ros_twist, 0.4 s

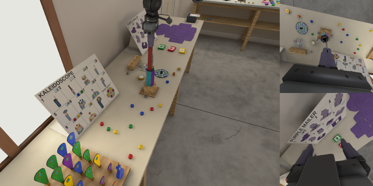R 479 -204 371, 16 -10 -98, -56 -83 -1, 94. L 246 416 351, 0 0 -100, 1 100 0, 2. Base. Camera -36 1244 778, 29 -68 -67, -92 -38 -1

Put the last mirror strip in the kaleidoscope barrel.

right_twist: {linear: {x: 0.000, y: 0.000, z: 0.000}, angular: {x: 0.00, y: 0.00, z: 0.00}}
right_gripper: {position: 0.094}
left_twist: {linear: {x: -0.002, y: -0.001, z: -0.169}, angular: {x: 0.00, y: 0.00, z: 0.00}}
left_gripper: {position: 0.000}
cmd_vel: {linear: {x: 0.000, y: 0.000}, angular: {z: 0.000}}
